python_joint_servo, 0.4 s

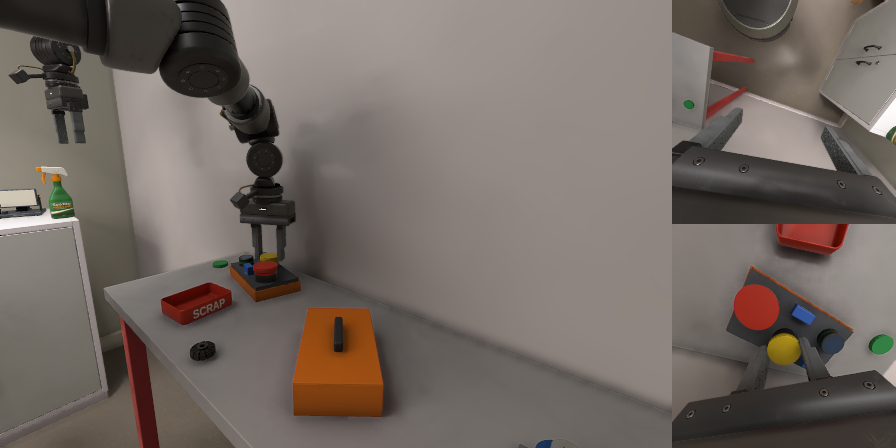R joints 90 18 -114 58 -69 13 111, 646 -248 64, 1 0 -100, -37 93 0, 42. L joints 129 39 -117 113 -78 28 160, 479 289 316, 0 0 -100, 0 100 0, 110. Torso joints 686. Base. Camera 169 -759 289, 80 56 -22, 57 -82 1
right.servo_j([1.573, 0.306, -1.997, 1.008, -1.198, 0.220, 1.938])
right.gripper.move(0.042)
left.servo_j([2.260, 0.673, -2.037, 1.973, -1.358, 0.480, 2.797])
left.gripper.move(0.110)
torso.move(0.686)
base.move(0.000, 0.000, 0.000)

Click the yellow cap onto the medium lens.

right.servo_j([1.563, 0.302, -1.998, 0.999, -1.192, 0.218, 1.935])
right.gripper.move(0.057)
